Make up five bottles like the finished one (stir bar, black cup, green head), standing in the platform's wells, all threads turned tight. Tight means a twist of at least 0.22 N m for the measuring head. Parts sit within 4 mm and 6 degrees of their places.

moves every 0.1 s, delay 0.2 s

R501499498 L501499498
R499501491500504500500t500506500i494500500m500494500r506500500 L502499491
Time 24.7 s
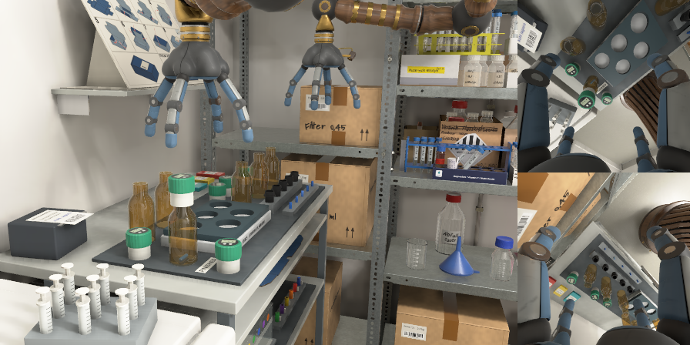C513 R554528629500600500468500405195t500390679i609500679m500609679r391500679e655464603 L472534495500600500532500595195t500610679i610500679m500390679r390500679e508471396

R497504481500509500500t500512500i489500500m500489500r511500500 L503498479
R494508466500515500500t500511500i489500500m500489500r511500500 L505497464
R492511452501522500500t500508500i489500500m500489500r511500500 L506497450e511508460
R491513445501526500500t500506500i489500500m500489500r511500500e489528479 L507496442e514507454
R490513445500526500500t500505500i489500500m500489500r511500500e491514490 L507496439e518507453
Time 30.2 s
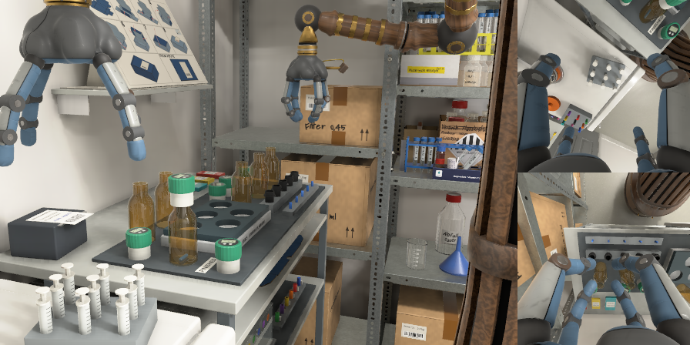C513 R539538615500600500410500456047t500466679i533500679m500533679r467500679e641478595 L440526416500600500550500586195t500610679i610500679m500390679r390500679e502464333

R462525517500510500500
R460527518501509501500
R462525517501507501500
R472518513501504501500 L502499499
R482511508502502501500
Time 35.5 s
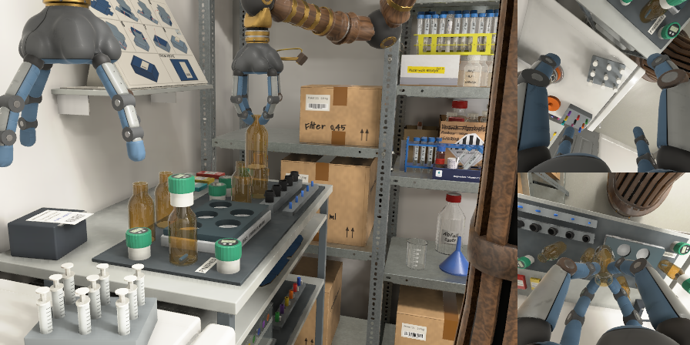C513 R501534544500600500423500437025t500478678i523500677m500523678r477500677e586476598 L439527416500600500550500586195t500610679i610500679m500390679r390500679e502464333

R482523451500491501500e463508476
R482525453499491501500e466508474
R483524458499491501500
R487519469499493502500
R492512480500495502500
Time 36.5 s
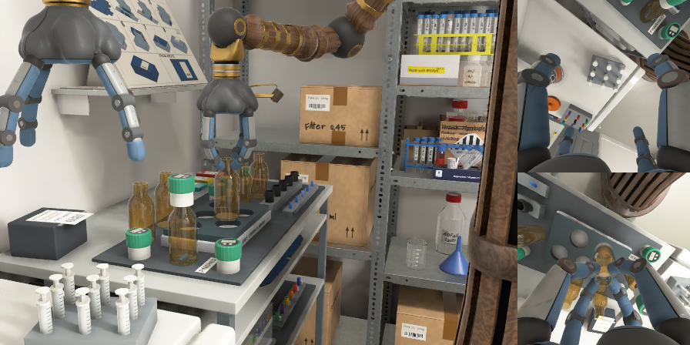C513 R487552508500600500439500421025t500478678i523500677m500523677r477500677e563481581 L439527416500600500550500586195t500610679i610500679m500390679r390500679e502464333

hold
hold
hold
R502499501
hold
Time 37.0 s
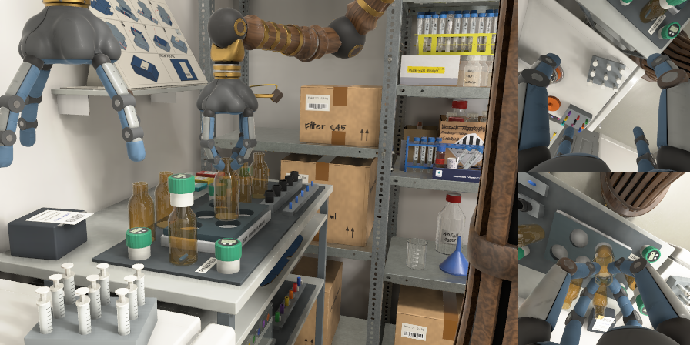C513 R487552509500600500439500421025t500478678i523500677m500523677r477500677e563481581 L439527416500600500550500586195t500610679i610500679m500390679r390500679e502464333

hold
hold
R502506500
R503512500t500514493i481499490m500481490r519499490
R503513501t500505498i493500497m500493497r507500497
R502511501t500499500i501500500m500501500r499500500
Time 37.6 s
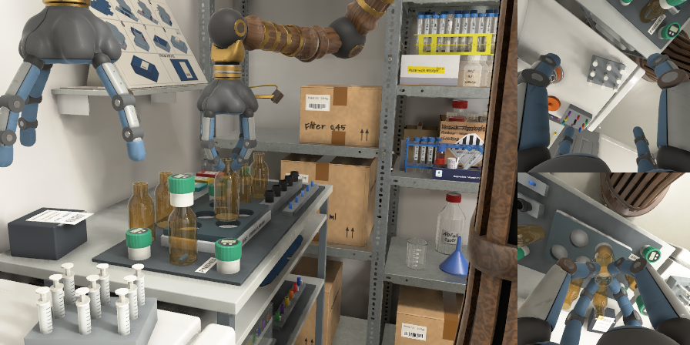C513 R487554509500600500439499421025t500478678i523500677m500523677r477500677e563482580 L439527416500600500550500586195t500610679i610500679m500390679r390500679e502464333

R501508500m500501500
R501505500t500499499i501500499m500501499r499500499
Rt500498499i502500499m500502499r498500499
Rt500496500i503500500m500503500r497500500
Rt500497500i503500500m500503500r497500500
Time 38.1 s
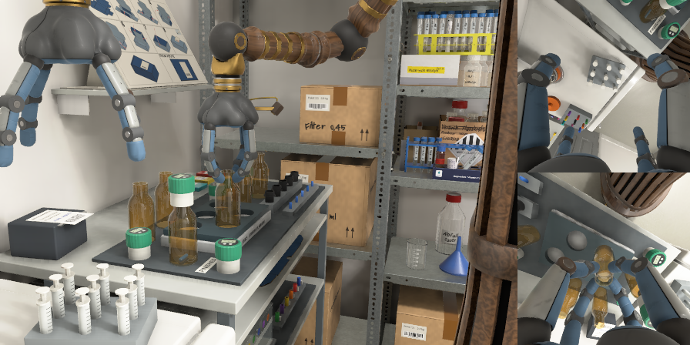C513 R487559509500600500439499421030t500475678i525500678m500525678r475500678e564483579 L439527416500600500550500586195t500610679i610500679m500390679r390500679e502464333

Rt500497500
R502497500t500496501i504500501m500504501r496500501
R502488500t500495501i505500501m500505501r495500501
R500480500
R490479500500502500500
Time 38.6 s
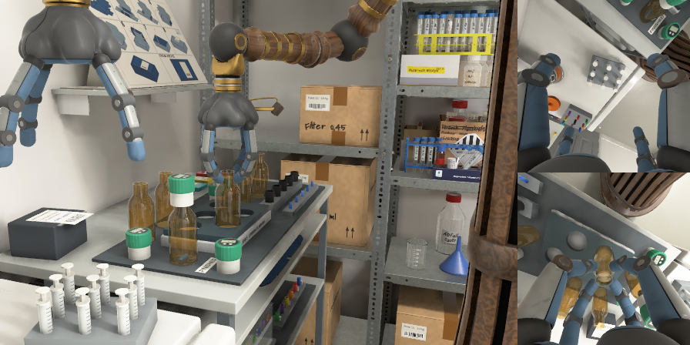C513 R487558509500600500439499421040t500470679i529500678m500530678r471500678e564483580 L439527416500600500550500586195t500610679i610500679m500390679r390500679e502464333

R478483499500503500500e476490494
R463491499500505500500r499500500e467487488
R450499498500506500500
R444504497500506500500
R443507497500506501500
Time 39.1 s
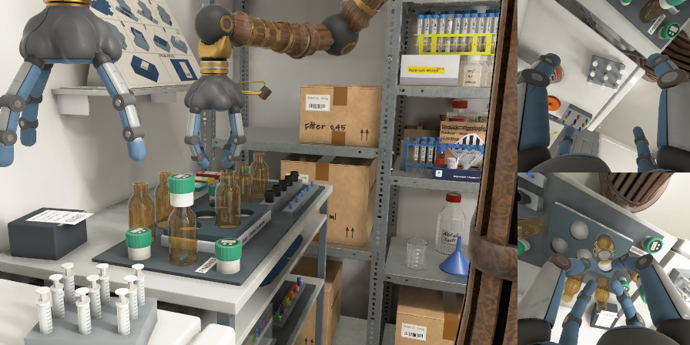C513 R474550508500600500435500424046t500467679i533500679m500533679r467500678e551477575 L439527416500600500550500586195t500610679i610500679m500390679r390500679e502464333

R445508497500505502500
R450507498500504502500e463481471
R462505498500503502500
R475503499
R489501500500501502500
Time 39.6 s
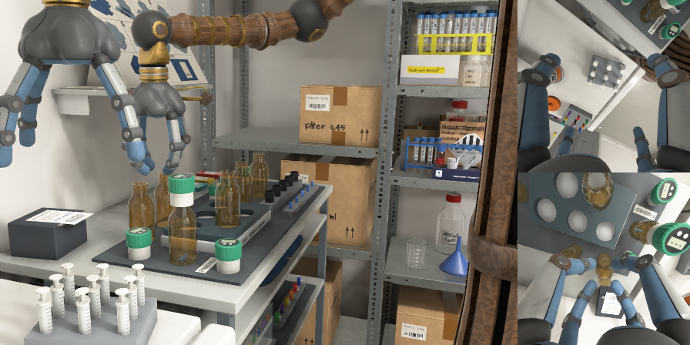C513 R444554506501600500428501431046t500467679i533500678m500533679r467500679e531469559 L439527416500600500550500586195t500610679i610500679m500390679r390500679e502463333

R497499502
R500499502
hold
hold
R501510500
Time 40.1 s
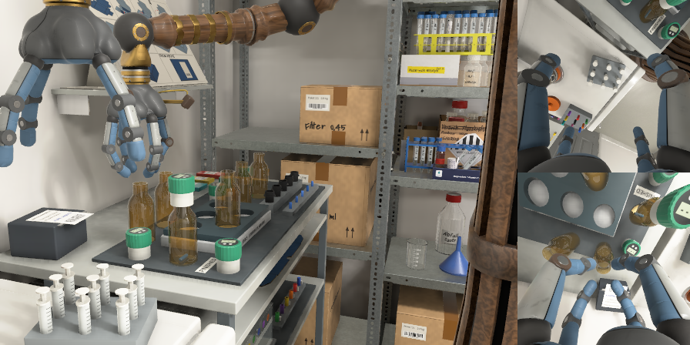C513 R439555506500600500427500432046t500467679i533500678m500533679r467500679e529468557 L439527416500600500550500586195t500610679i610500679m500390679r390500679e502464333

R501520501t500503500i498500500m500497500r502500500
R501523501t500509500i492500500m500492500r508500500
R501519501t500512500i489500500m500488500r511500500
R502511501t500506500i489500500m500489500r511500500
Rt500500499i495500500m500494500r505500500
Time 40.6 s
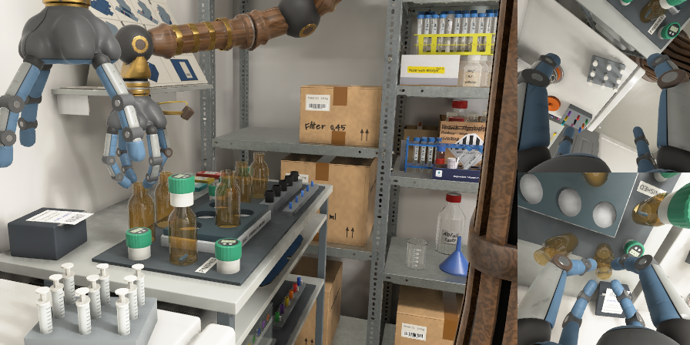C513 R439563506500600500427500432036t500473679i529500679m500529679r471500679e529470553 L439527416500600500550500586195t500610679i610500679m500390679r390500679e502464333

Rt500503499i498500499m500497499r501500500
R501500501t500511495i488501493m500488493r511501494
Rt500518491i477501487m500477486r522501487
Rt500522488i471500482m500470481r529500482
R502498500t500520489r528500483
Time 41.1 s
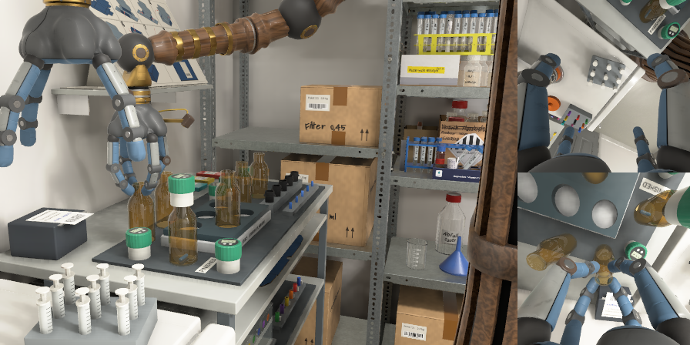C513 R439565506500600500427500432027t500477679i524500679m500524679r477500679e529470553 L439527416500600500550500586195t500610679i610500679m500390679r390500679e502464333

R503490500t500515492i479499488m501478487r520500488
R506480501t500514493i481499489m501479488r519500489
R513471502500501500500t500516491i478499487m501476486r522500487e503494516
R521467502t500515492i479499488m501477487r521500488
R531471501500501500500t500517491i476499486m501475485r523501486
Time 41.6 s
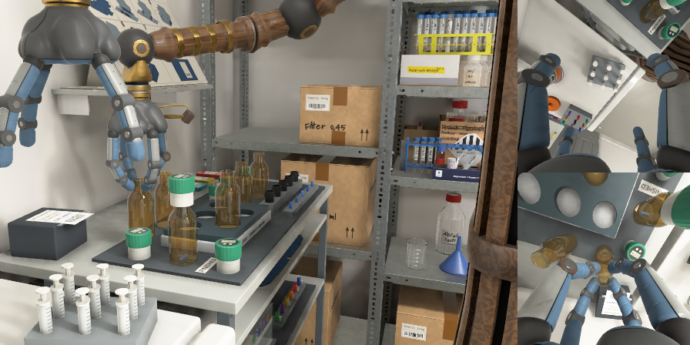C513 R440560506499600500427500432026t500478679i523500678m500523679r477500678e531470558 L439527416500600500550500586195t500610679i610500679m500390679r390500679e502464333

R539481499500502499500t500519489i474499484m501472483r526501484
R542492496500503499500t500520489i472499483m501471482r527501483
R540500496e521514511
R531505496500502499500e516510507
R520507498
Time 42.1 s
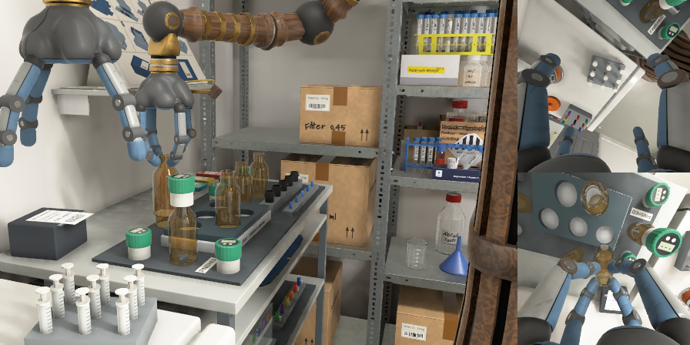C513 R455549506499600500425499434025t500478679i523500678m500523679r477500678e541474567 L439527416500600500550500586195t500610679i610500679m500390679r390500679e502463333

R511505499
R505502500
R502500501500501499500
hold
hold
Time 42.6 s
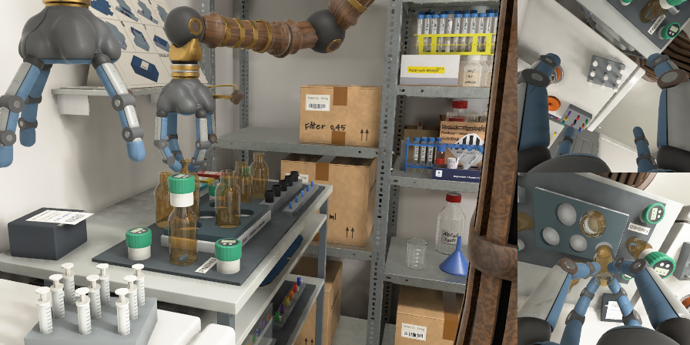C513 R465552505499600500423500436025t500478679i523500678m500523679r478500678e547478570 L439527416500600500550500586195t500610679i610500679m500390679r390500679e502464333

hold
R503505500
R503511500t500515492i479499488m501477487r521500488
R503513500t500505498i492500497m500492497r507500497
R502511500t500499500i501500500m500501500r499500500
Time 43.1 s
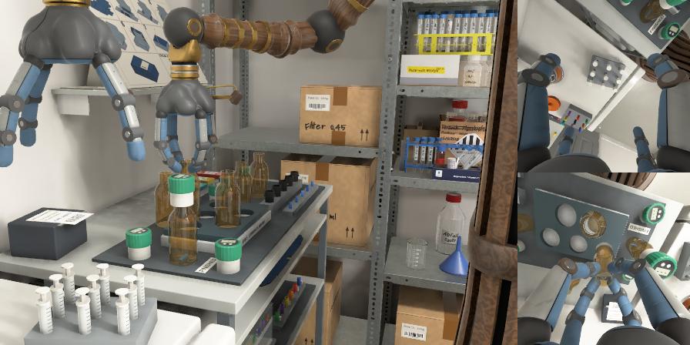C513 R465554505500600500423500436025t500478679i523500678m500523679r478500678e548479569 L439527416500600500550500586195t500610679i610500679m500390679r390500679e502464333

R502507500t500499500i501500500m500501500r499500500
R502504500t500499499i501500499m500501499r499500499
Rt500498499i502500499m500502499r498500499
Rt500494500i505500500m500505500r495500500
Rt500494500i506500500m500505500r494500500
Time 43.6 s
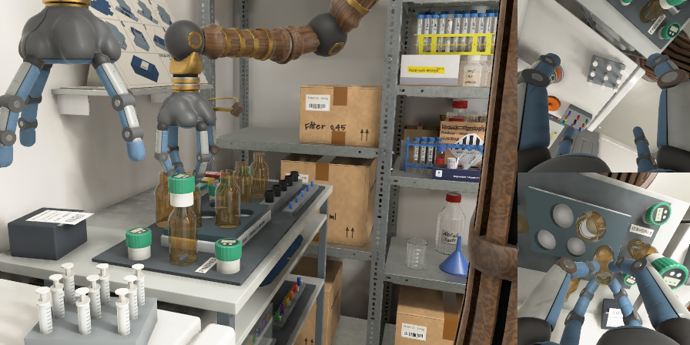C513 R465559505500600500423500436030t500475679i525500679m500525679r475500678e548480568 L439527416500600500550500586195t500610679i610500679m500390679r390500679e502464333

R501499501t500496500i504500500r496500500
Rt500499500r499500500
hold
R502493500t500497500i503500501m500503500r497500501
R502483500
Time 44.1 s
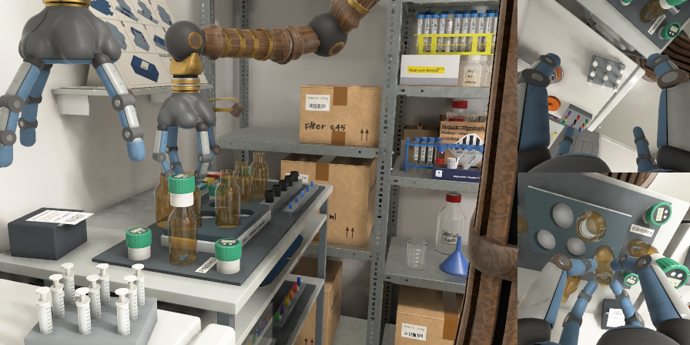C513 R465559505500600500423500436041t500470679i530500678m500531679r470500678e548480568 L439527416500600500550500586195t500610679i610500679m500390679r390500679e502464333

R499477506500502501500i502500500
R496477517501506503500i501500500e501493512
R490483529501510505500e506495515
R484493540501515507500e510499513
R478504545501517509500e511502509
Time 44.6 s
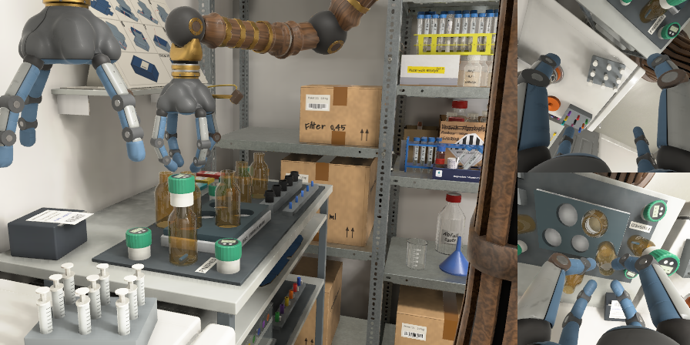C513 R464551508498600501420499439047t500467679i533500679m500533679r467500679e549478571 L439527416500600500550500586195t500610679i610500679m500390679r390500679e502464333

R475513544501517509500e509503504
R477515535501514508500
R483512524501510506500
R490507513501505504500
R496503505500502502500
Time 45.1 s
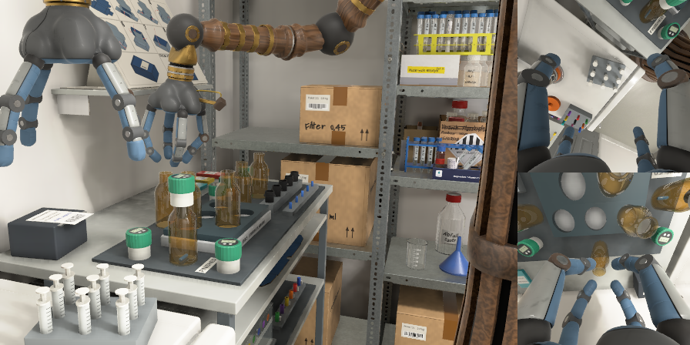C513 R452553530485599505407488464047t500467679i533500679m500533679r467500679e554479576 L439527416500600500550500586195t500610679i610500679m500390679r390500679e502463333

hold
R502499501
hold
hold
hold
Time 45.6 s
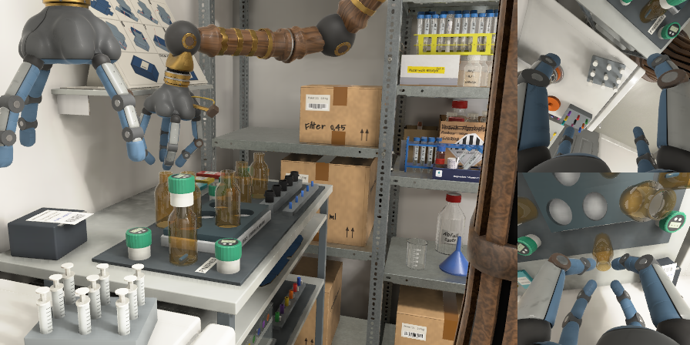C513 R448555533482598506406485469047t500467679i533500679m500533679r467500679e555480575 L439527416500600500550500586195t500610679i610500679m500390679r390500679e502464333

R501510500
R502520500t500502500i497500500m500497500r503500500
R502523500t500508500i492500500m500491500r509500500
R502519500t500512500i488500500m500488500r513500500
R502511501t500509500i492500499m500492499r505500499
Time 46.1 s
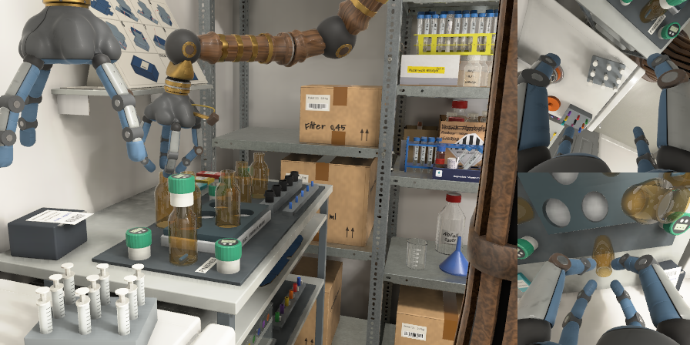C513 R448562533482598506406485469041t500469679i530500679m500531679r470500679e555482573 L439527416500600500550500586195t500610679i610500679m500390679r390500679e502464333

R502503501t500505498i491500496m500491496r509500496
Rt500510493i482500489m500481489r518500489
Rt500517489i473499484m501472483r528500483
Rt500518489i473499484m501473483r528501483
Rt500517490r527501484
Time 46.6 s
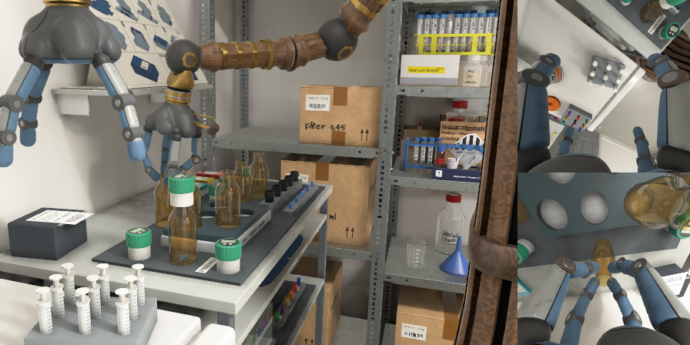C513 R448566533482598506406485469027t500477678i523501678m499523678r477499678e556483572 L439527416500600500550500586195t500610679i610500679m500390679r390500679e502464333

R502497500
R504487499m502474484e497495505
R508475498e500494509
R519467495500499499500e507496512
R532465490500498498500
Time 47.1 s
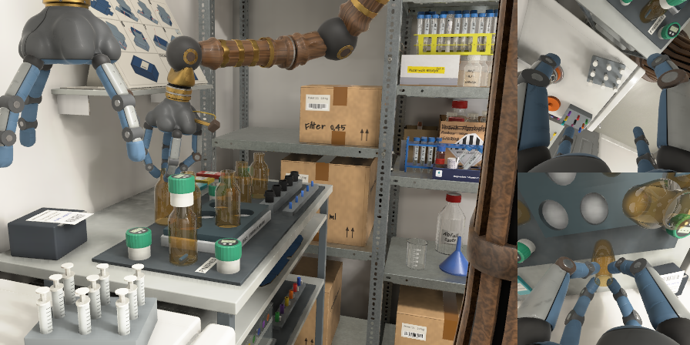C513 R450560533482598506406484469026t500477677i523500678m499523678r477499678e556482574 L439527416500600500550500586195t500610679i610500679m500390679r390500679e502464333

R543475487499497498500
R547489485499497497500
R539501488499497497500e518508502
R526507493500498497500
R514506498
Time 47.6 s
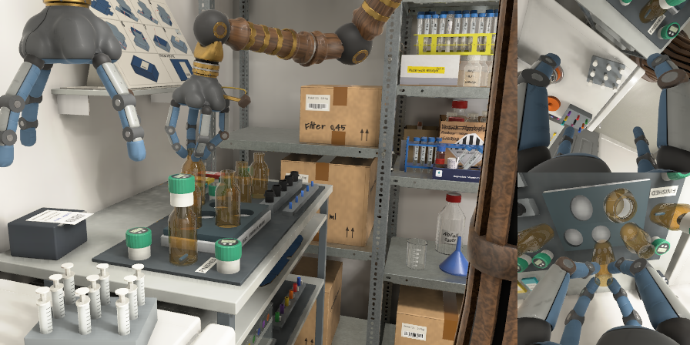C513 R470550526484599504407487465026t500477677i523500678m499523678r477499678e569486579 L440527416500600500550500586195t500610679i610500679m500390679r390500679e502464333

hold
R502500500
hold
R503499500499499500500
hold
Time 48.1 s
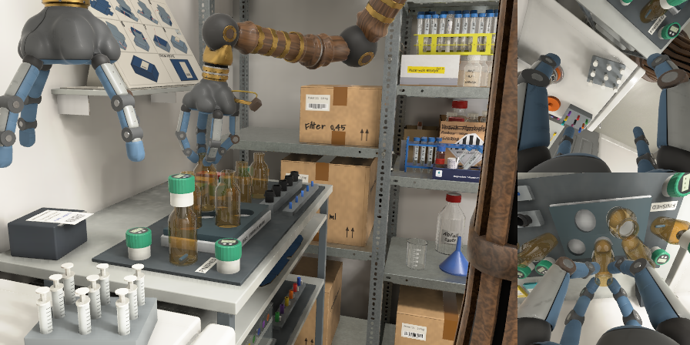C513 R473553525486599504407489464026t500477677i523500678m499523678r477499678e570487579 L439527416500600500550500586195t500610679i610500679m500390679r390500679e502464333

R502499500500500500500
R501499500
R501500501
R501505501i474498484m502475485r526502485
R501511500t500513493i480498489m501480489r520502489
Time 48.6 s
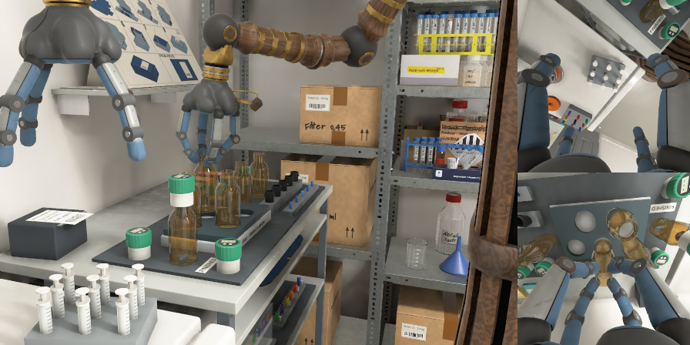C513 R473553525486599504408489464026t500477677i523500678m499523678r477499678e571487579 L439527416500600500550500586195t500610679i610500679m500390679r390500679e502464333

R502513500t500504498i493500497m500493497r507501497
R502511500t500499500i500501500m500501500r499500500
R501507500t500499500i501500500m500501500r499500500
R501504501t500499499i501500499m500501499r499500499
Rt500498499i502500499m500501499r498500499
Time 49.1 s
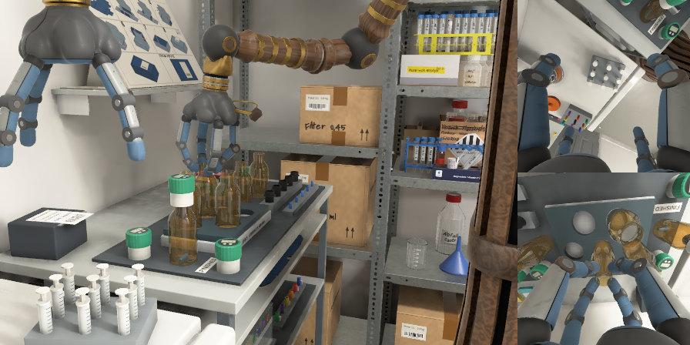C513 R473559525487599504408489464030t500475678i525500679m499525678r475499678e571488577 L439527416500600500550500586195t500610679i610500679m500390679r390500679e502464333

Rt500497500m500503500r497500500
Ri502500500
R502500500t500499500i502500500r498500500
Rt500499501i503500501m500502501r498500501
Rt500498501r498500501
R502493501t500495501i505500501m501505501r495501501
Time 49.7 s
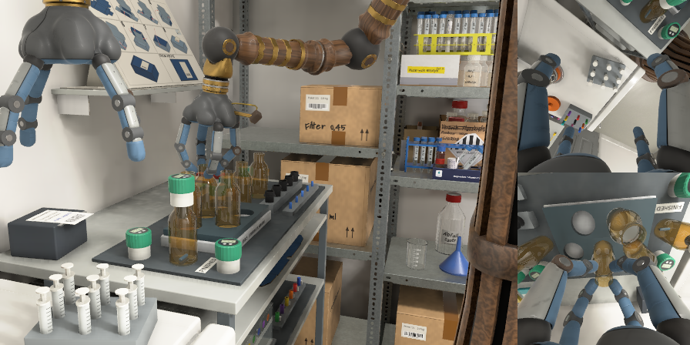C513 R473559525486599504408489464036t500472677i528500678m499528678r472499678e572489577 L439527416500600500550500586195t500610679i610500679m500390679r390500679e502464333

R502483501
R505477506e497492509
R510477514500499499500m500502500
R517482528499498497500
R524488540498498495500
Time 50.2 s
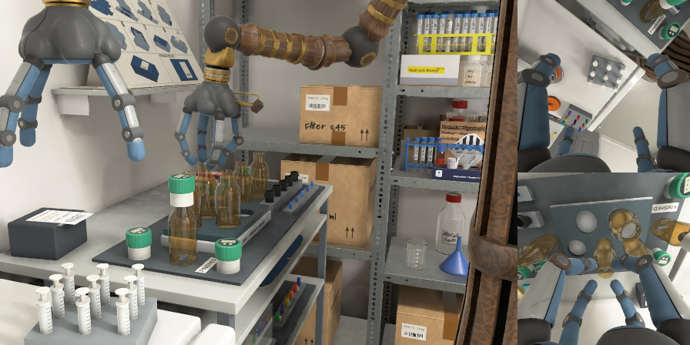C513 R475551528487599504408489463046t500467679i533500679m500533679r467500679e573486581 L439527416500600500550500586195t500610679i610500679m500390679r390500679e502464333

R528494550499497494500
R528501553499497493500e524488524
R525507553498497494500e523488522
R521512552499498495500e521490517
R517514543500499496500e516493511
